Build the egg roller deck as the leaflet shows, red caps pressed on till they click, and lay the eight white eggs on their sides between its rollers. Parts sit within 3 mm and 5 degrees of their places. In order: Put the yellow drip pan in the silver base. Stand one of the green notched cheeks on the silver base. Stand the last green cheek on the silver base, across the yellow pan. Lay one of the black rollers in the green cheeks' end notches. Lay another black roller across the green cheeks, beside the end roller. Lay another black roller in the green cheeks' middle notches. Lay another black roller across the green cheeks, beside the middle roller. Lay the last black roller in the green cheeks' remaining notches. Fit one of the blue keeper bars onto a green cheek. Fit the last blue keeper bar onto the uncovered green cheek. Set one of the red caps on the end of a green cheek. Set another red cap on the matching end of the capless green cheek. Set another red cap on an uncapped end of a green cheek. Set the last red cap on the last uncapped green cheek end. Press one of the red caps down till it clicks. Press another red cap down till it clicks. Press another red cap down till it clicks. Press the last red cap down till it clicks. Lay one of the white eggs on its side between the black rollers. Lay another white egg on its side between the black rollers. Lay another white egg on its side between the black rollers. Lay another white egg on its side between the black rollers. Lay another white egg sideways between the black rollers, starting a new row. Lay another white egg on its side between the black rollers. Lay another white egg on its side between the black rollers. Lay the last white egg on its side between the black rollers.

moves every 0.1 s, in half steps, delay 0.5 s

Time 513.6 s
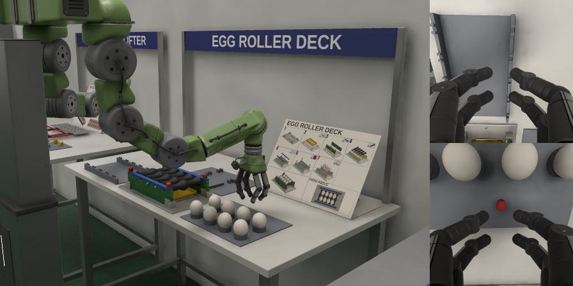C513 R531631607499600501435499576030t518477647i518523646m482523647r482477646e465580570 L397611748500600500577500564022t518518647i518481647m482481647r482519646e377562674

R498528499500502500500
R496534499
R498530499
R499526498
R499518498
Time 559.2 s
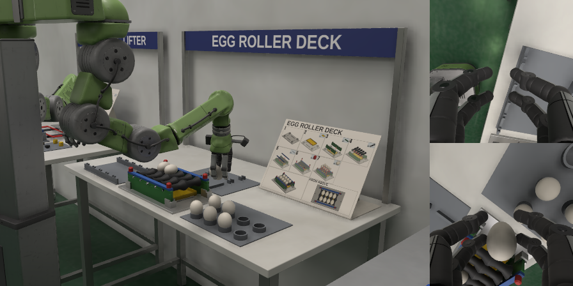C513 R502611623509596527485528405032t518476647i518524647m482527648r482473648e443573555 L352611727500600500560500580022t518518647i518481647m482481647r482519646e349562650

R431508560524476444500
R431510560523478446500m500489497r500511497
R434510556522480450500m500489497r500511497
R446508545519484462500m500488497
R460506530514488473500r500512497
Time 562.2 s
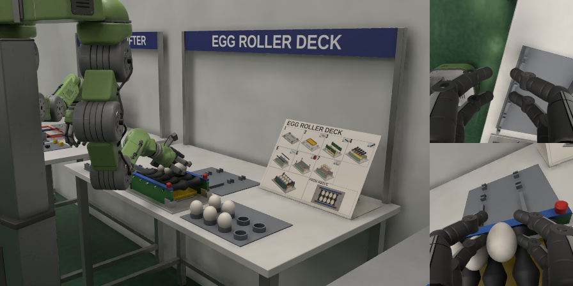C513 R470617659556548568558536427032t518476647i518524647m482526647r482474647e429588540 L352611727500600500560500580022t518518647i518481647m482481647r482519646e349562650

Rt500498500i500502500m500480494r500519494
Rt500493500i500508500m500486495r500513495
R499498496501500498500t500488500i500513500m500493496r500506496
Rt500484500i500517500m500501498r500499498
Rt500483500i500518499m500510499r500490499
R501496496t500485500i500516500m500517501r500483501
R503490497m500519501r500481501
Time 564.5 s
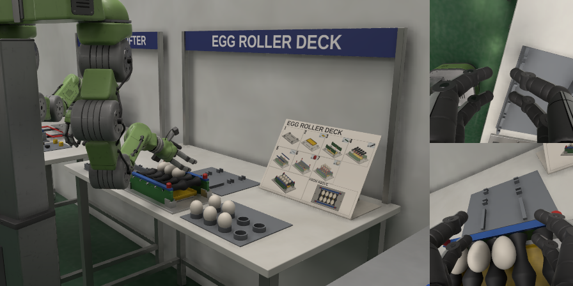C513 R472610657555550567557536426084t518450647i518550647m482550646r482450647e429586539 L352611727500600500560500580022t518518647i518481647m482481647r482519646e349562650

R564496418475526551500t500502500
R567498409475528551500t500507499i500489499m500490499r500510499
R562504403475530551500t500502500i500498500m500499500r500501500
R558506404476530549500t500500499
R556512395481532547500t500498500i500503500
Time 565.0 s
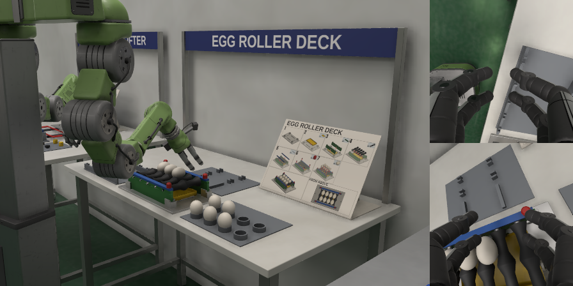C513 R482609646537580546531536412059t518463647i518538647m482537646r482463647e432580548 L352611727500600500560500580022t518518647i518481647m482481647r482519646e349562650

R557516387486534542500
R554522380489536540500
R551522379491536541500
R547524376495534540500
R545526376498532537500
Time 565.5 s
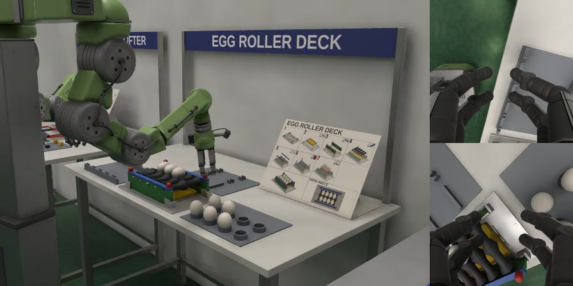C513 R497610621506597524494524403052t518466646i518534647m482533646r482466646e441572554 L352611727500600500560500580022t518518647i518481647m482481647r482519646e349562650

R543528375499528533500
R541530376500526531500
R534536387502526532500e558474471 Le501502502
R527544404503524528500
R511554445500516516500
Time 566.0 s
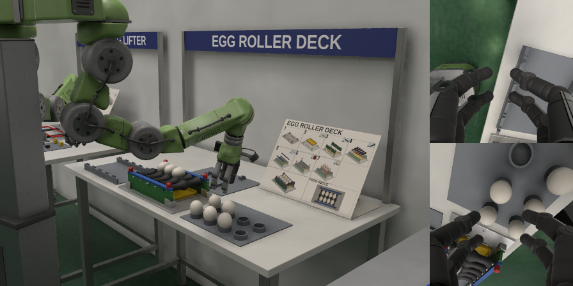C513 R509616591477595523458512410053t518466646i518535647m482534646r482466647e451567550 L352611726500600500560500580022t518518647i518481647m482481647r482519646e349562650

R494560484498506506500
R481558509
R477550514
R480538513
R483528510
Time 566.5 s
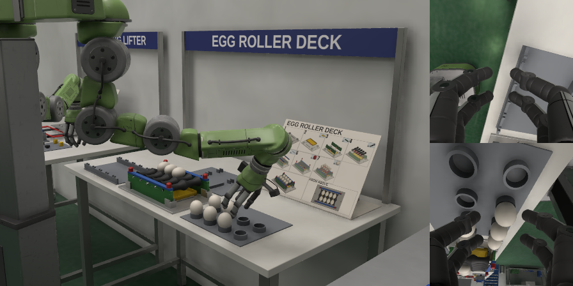C513 R516627566459585533438501421053t518466646i518535647m482534646r482466647e465564543 L352611726500600500560500580022t518518647i518481647m482481647r482519646e349562650

R491516504
hold
hold
hold
hold
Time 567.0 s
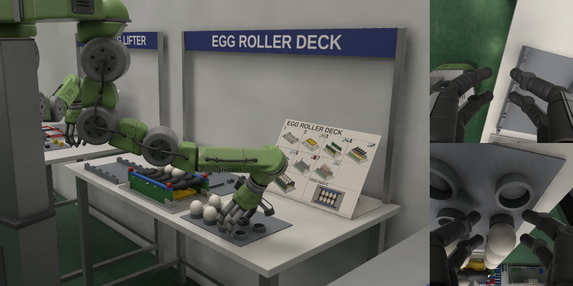C513 R512638569460586532439500421053t518466646i518535647m482534646r482466647e461571544 L352611727500600500560500580022t518518647i518481647m482481647r482519646e349562650

hold
R498498499
R496498499
hold
R498500499
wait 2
Rt500505500i500494500m500495500r500505500
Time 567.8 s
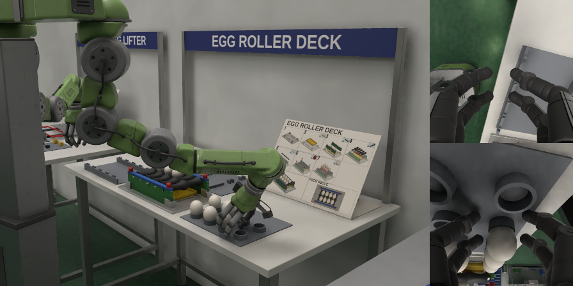C513 R511638569460586532439501421053t518466646i518535647m482534646r482466647e461572544 L352611726500600500560500580022t518518647i518481647m482481647r482519646e349562650

Rt500510500i500490500
Rt500505500i500495500r500505500
Rt500505500i500495500m500495500r500505500
Ri500497500m500495500r500505500
Rm500495500
Rt500503499i500495499m500495499r500505499
Rt500507498i500489497m500488497r500512497
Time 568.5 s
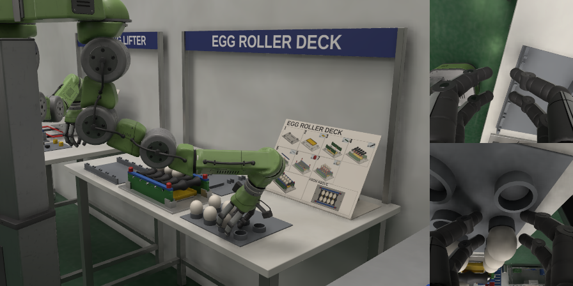C513 R511639569460586532439501421040t518472646i518529647m482530646r482470647e460572544 L352611726500600500560500580022t518518647i518481647m482481647r482519646e349562650

Rt500509497i500486495m500484495r500516495
Rt500506498i500490497m500486496r500514496
R499484498t500495502i500508503m500497500r500503500
R499462498m500497500
R499444502i500510503m500496500r500504500
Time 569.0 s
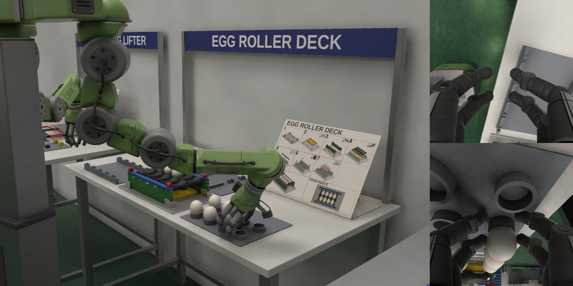C513 R511639569460586532439501421031t518476646i518523646m482528647r482472647e461572544 L352611726500600500560500580022t518518647i518481647m482481647r482519646e349562650

R498436506m500494500r500505500
R494432521499494496500t500499500r500506499
R491428545496484486500m500493499r500507499
R487430575492476477500
R482436601490468468500m500492498r500508498
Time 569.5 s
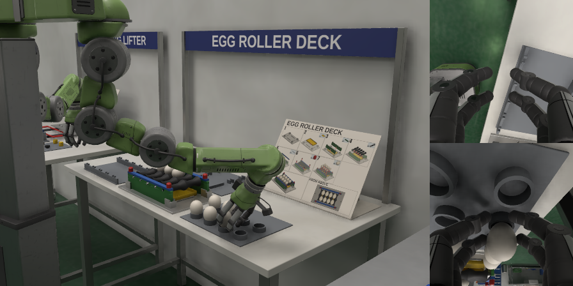C513 R511634569460586532438501421029t518477646i518522646m482528647r482472647e460569544 L352611726500600500560500580022t518518647i518481647m482481647r482519646e349562650

R476450616495464465500r500508498
R472466621500462465500m500491498r500509498
R468480622503464466500
R465490623505464466500m500490497r500510497
R462498614508466463500
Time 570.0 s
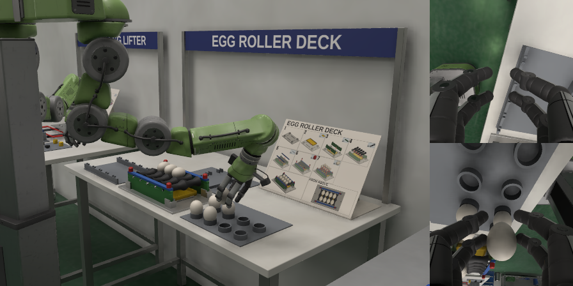C513 R510616581468592523449504414032t518476646i518524647m482527648r482473648e454563549 L352611726500600500560500580022t518518647i518481647m482481647r482519646e349562650

R459500603513468460500m500489497r500511497
R458502584521468456500m500489497
R459504565526470451500r500511497
R456506552529474448500m500488496r500512497
R454506545532476447500
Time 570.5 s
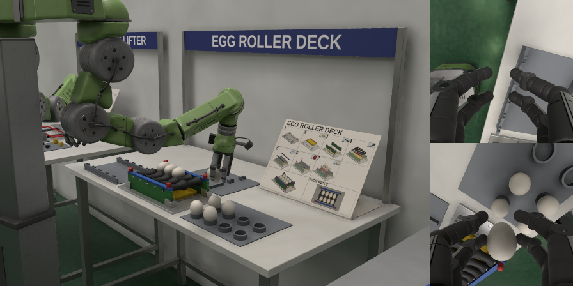C513 R503610613493599516484514402032t518476646i518524647m482527647r482473647e447568557 L352611727500600500560500580022t518518647i518481647m482481647r482519646e349562650

R453508543532480447500m500487496r500513497
R453510541532482447500
R451512540532484447500m500486496
R452512538529486450500r500514496
R458510532524488459500
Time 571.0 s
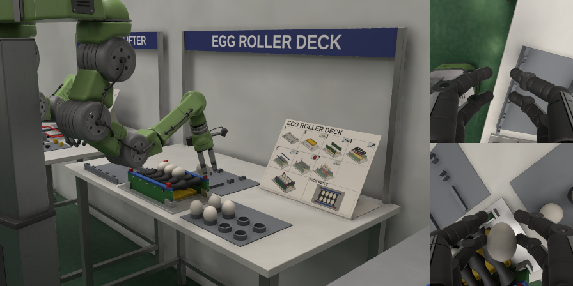C513 R493611634528589536520531407032t518476646i518524647m482527647r482473647e433579548 L352611727500600500560500580022t518518647i518481647m482481647r482519646e349562650

R466508524519490468500m500485496r500515496
R480506513514492479500
R491502504r500515496
Rm500484496r500516496
hold
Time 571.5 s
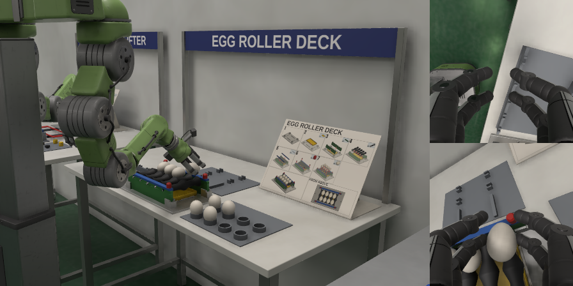C513 R481612646556557560549536420032t518476646i518524647m482527647r482473647e427586533 L352611727500600500560500580022t518518647i518481647m482481647r482519646e349562651

Rm500483496
Rr500516495
Rr500517495
R503498497m500482495
hold
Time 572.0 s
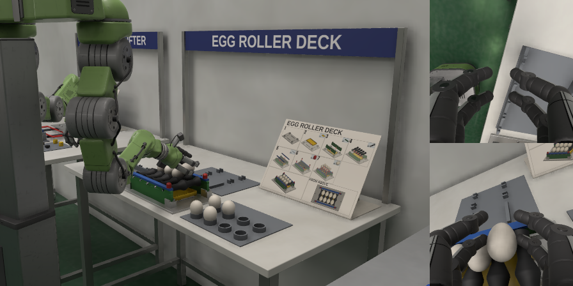C513 R477613649559545567556536426032t518476646i518524647m482527647r482474647e427587531 L352611727500600500560500580022t518518647i518481647m482481647r482519646e349562651

Rm500481495r500518495
hold
hold
R501504498499498502500m500480494
R500510500498496501500r500519494
R500516500498496501500
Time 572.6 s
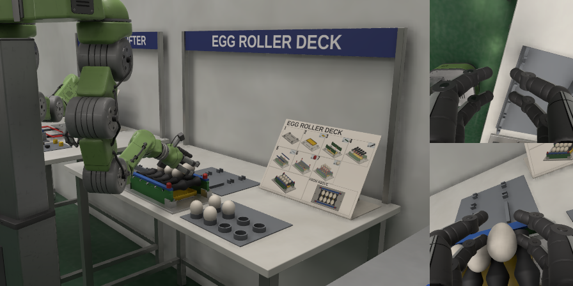C513 R478613649559545567556536426032t518476646i518524647m482526647r482474647e427587531 L352611727500600500560500580022t518518647i518481647m482481647r482519646e349562651

R500522500499498502500m500479494r500520494
R499524498
R499520498m500479493
R499512496
R501504496m500478493r500521494
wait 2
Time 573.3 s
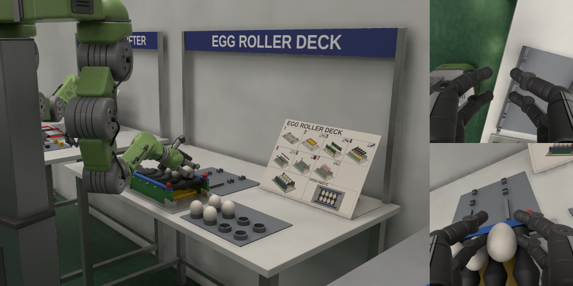C513 R477617649557547567558535426032t518476646i518524647m482526647r482474647e427588531 L352611727500600500560500580022t518518647i518481647m482481647r482519646e349562651

Rt500494500i500506500m500484494r500516495
Rt500488500i500512500m500491495r500509496
Rt500484500i500516500m500498497r500501497
Rt500483500i500518500m500507499r500493499
R501494498t500484500i500517500m500515500r500485500
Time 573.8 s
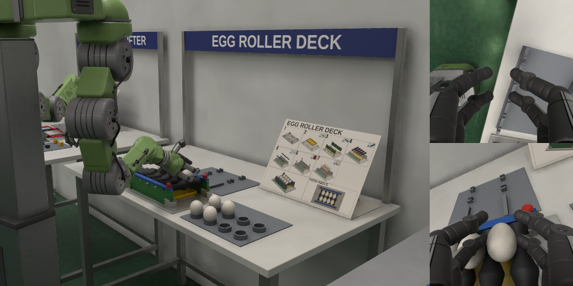C513 R477619649557547567558536426032t518476646i518524647m482526647r482474647e427588531 L352611727500600500560500580022t518518647i518481647m482481647r482519646e349562651

R501488496m500519501r500481501
R502478494m500518501r500483501
R504470493m500512501r500488501
R505464491r500494500
R505462491
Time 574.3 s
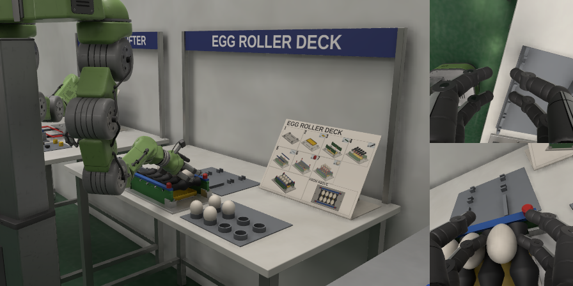C513 R477619649557547567558536426074t518454647i518545647m482532645r482467646e427588531 L352611727500600500560500580022t518518647i518481647m482481647r482519646e349562651

R504476493
R503490497
hold
hold
R514494494497504510500t500508500i500495500m500495500r500506500
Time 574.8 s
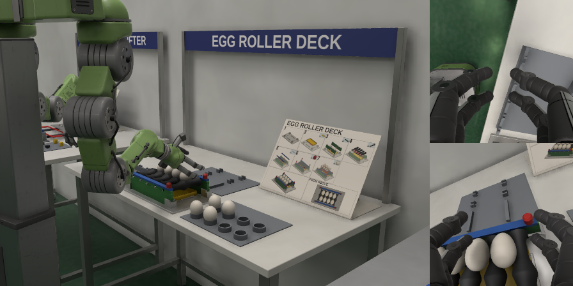C513 R478611648557547567558536426085t518449647i518551647m482550647r482450647e427587530 L352611727500600500560500580022t518518647i518481647m482481647r482519646e349562651

R530488490492508521500t500514500i500489500m500489500r500512500
R546486484486512536500i500488500m500488500r500512500
R558490477481516547500i500488500m500488500r500511500
R564492470479520552500t500503500i500495500m500495500r500505500
R567494463480524555500t500499500i500499500m500499500r500501500
R562498455481526553500t500505499i500494499m500494499r500506499
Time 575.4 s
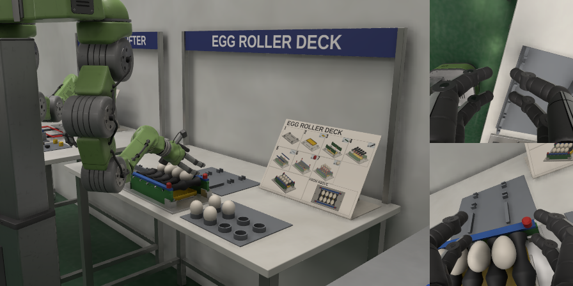C513 R480609647556550566555537425079t518453647i518548647m482548647r482452646e427586532 L352611727500600500560500580022t518518647i518481647m482481647r482519646e349562651

R560500448481526553500t500502500i500498500m500498500r500502500
R556506441483528553500t500504499i500494499m500494499r500506499
R556510435485530554500t500500501i500501500m500501500r500499500
R553516423487532553500
R550520417488532551500r500498501
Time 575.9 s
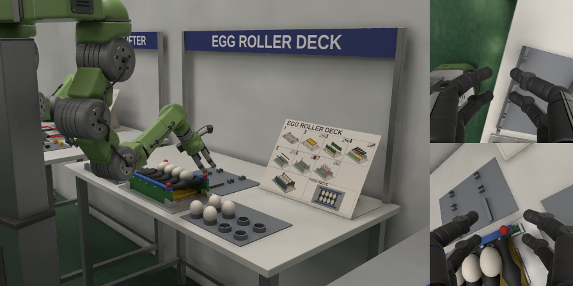C513 R495609640537580548523542412058t518463647i518537647m482537647r482463646e434580549 L352611727500600500560500580022t518518647i518481647m482481647r482519646e349562650

R548526412490532551500
R544526409490532551500
R540528401492532552500
R537532398495530548500
R532540409496528545500
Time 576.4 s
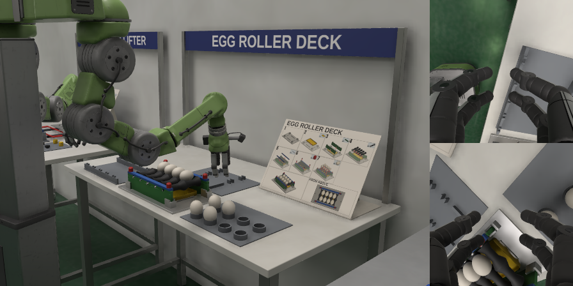C513 R509612623504595531481532407052t518466647i518534646m482534646r482466646e449573557 L352611727500600500560500580022t518518647i518481647m482481647r482519646e349562650

R522548429496524536500
R506554464498514522500e533500493
R491558493
R480554511
R477546516
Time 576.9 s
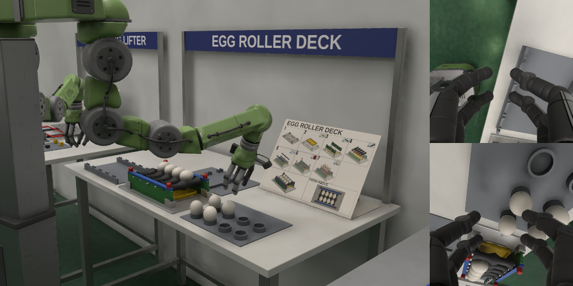C513 R518620598469590530446509416053t518466647i518535646m482534646r482466647e467567554 L352611727500600500560500580022t518518647i518481647m482481647r482519646e349562650

R480534513
R485526508
R491516504
hold
hold
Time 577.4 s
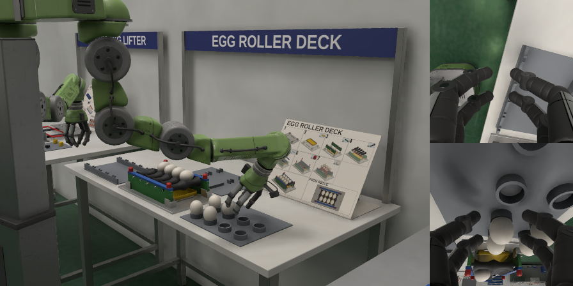C513 R518634593459585532439500421053t518466647i518535646m482534646r482466647e469571553 L352611726500600500560500580022t518518647i518481647m482481647r482519646e349562650

hold
hold
hold
hold
R498498499i500500501
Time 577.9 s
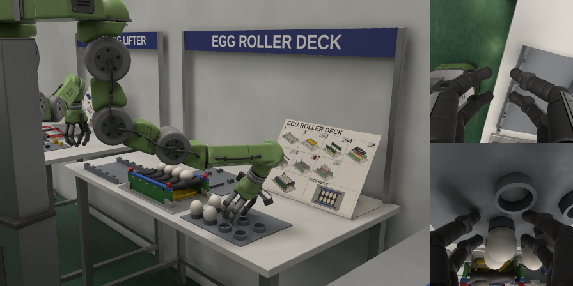C513 R515639595460586532439500421053t518466647i518535646m482534646r482466647e468573553 L352611726500600500560500580022t518518647i518481647m482481647r482519646e349562650

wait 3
Rt500506500i500494500m500495501r500505500
R498498499m500490501
Rt500506499m500495500r500505500
Rt500506500i500494500m500494500r500505500
Rt500504500i500495500m500499500r500505500
R499494498t500502499i500497499m500496499r500503499
R499474498t500504498i500492497m500489497r500509497
R498454499t500501500i500499500m500496500r500505500
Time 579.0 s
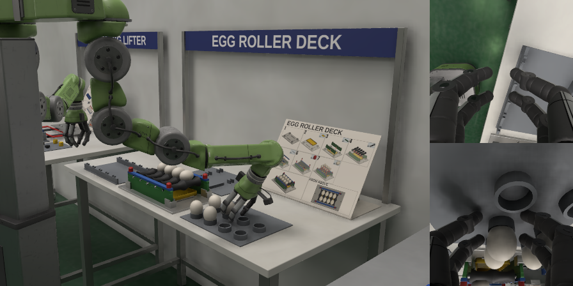C513 R515639596460586531439500421043t518471647i518530647m482529647r482469647e467573553 L352611726500600500560500580022t518518647i518481647m482481647r482519646e349562650

R498440501t500500501m500496500r500505500
R492434508500498500500m500495499
R477428523497490489500m500494499r500506499
R461428543494480476500r500507499
R440434566494470463500m500493499
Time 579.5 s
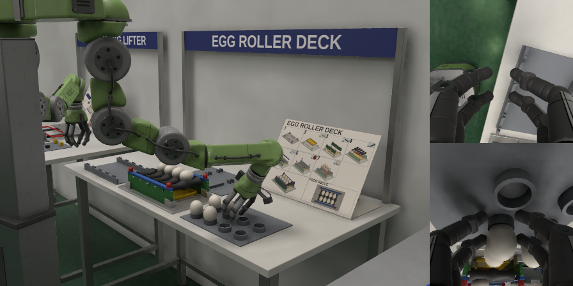C513 R515635596460586532439500421030t518477646i518523645m482527647r482472646e467571553 L352611726500600500560500580022t518518647i518481647m482481647r482519646e349562650

R423442580496466455500r500508499
R414460584499464452500m500492498r500508498
R412480583501462451500m500491498r500509498
R411494581501462451500
R409498578504464449500m500490498
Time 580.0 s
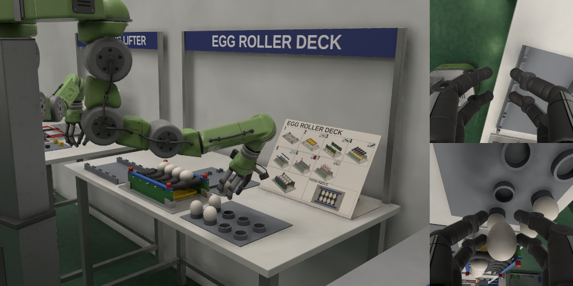C513 R510618602469591526446506416032t518476647i518524647m482528647r482473647e457567555 L352611726500600500560500580022t518518647i518481647m482481647r482519646e349562650

R407502580508466450500m500489497r500510497
R403502579510466451500e460518480 Le501502502
R404504577510466451500m500489497r500511497
R407504574508466448500m500488497r500511497
R409504572508466448500
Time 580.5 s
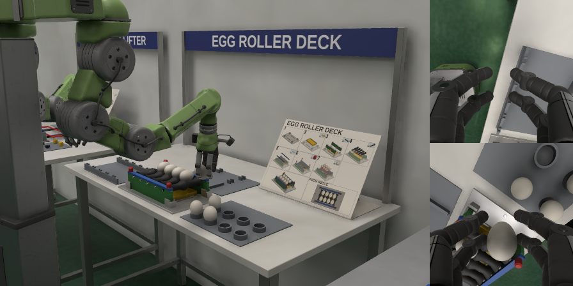C513 R489611624506598520484520403032t518476647i518524647m482527647r482473647e438573554 L352611727500600500560500580022t518518647i518481647m482481647r482519646e349562650

R409504572510466449500m500487496r500512497
R407506572510468449500r500512496
R407508572510470451500r500513496
R413508567509472455500m500486496
R426508556507476460500r500514496
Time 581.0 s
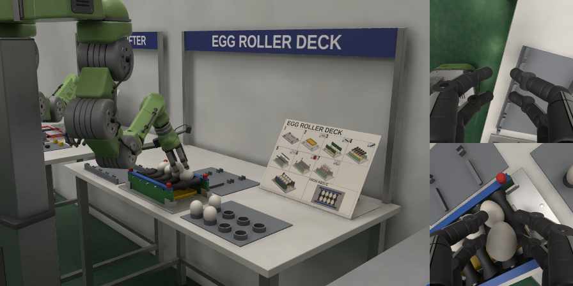C513 R465612645542585532524524406032t518476647i518524647m482527647r482473647e430577551 L352611727500600500560500580022t518518647i518481647m482481647r482519646e349562651

R450510536507480469500
R477510516504486478500m500485496r500515496
R495508503503492488500
hold
Rm500484495r500516496
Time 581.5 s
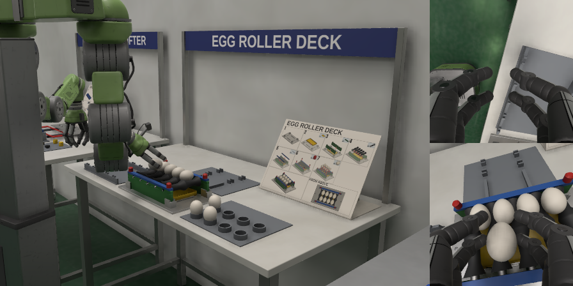C513 R442612665563558552557512418032t518476647i518524647m482527647r482473647e424581559 L352611727500600500560500580022t518518647i518481647m482481647r482519646e349562650

hold
Rm500483495r500517496
Rr500517495
R503498497m500483495r500518495
hold
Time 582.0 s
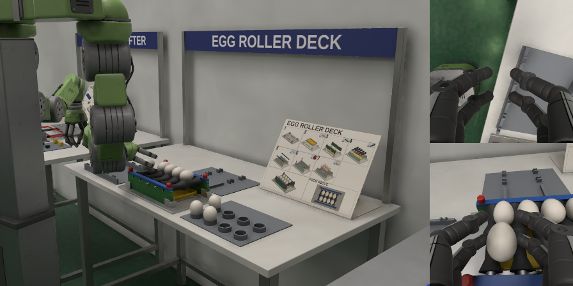C513 R437614669565548559565506424032t518476647i518524647m482527647r482473647e423582559 L352611726500600500560500580022t518518647i518481647m482481647r482519646e349562650

R503498497m500482495r500519495
hold
hold
Rm500481495r500520494
R501502496
